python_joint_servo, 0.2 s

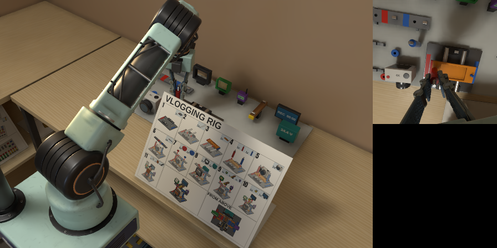R joints 3 57 36 75 -35 59 -166, 605 178 114, -1 0 -100, 41 -91 0, 18. Torso joints 420. Base. Camera -199 -425 912, 60 41 -69, 61 -79 5
arm.servo_j([0.058, 0.987, 0.622, 1.315, -0.602, 1.033, -2.905])
arm.gripper.move(0.018)
torso.move(0.420)
base.move(0.000, 0.000, 0.000)

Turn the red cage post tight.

arm.servo_j([0.005, 0.945, 0.525, 1.332, -0.508, 0.994, -2.470])
arm.gripper.move(0.000)
